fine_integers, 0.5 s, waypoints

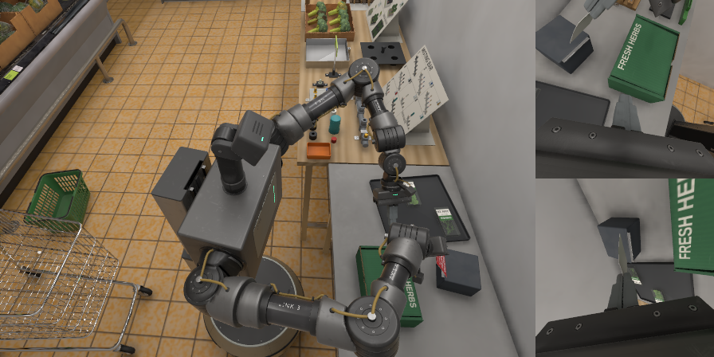R 642 71 1046, 56 38 -74, -78 -5 -62, 0. L 519 163 1012, 24 -56 -80, -92 -40 0, 0. Base. Camera 319 -451 1961, -22 57 -79, 96 29 -5
64154,7084,104551,-18558,15456,-2622,0,51949,16333,101228,22435,-14731,7531,0,0,0,0

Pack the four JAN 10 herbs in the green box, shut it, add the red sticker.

51649,-1665,104363,-19845,13647,-1787,0,51931,16331,101213,22443,-14733,7534,0,3,0,1
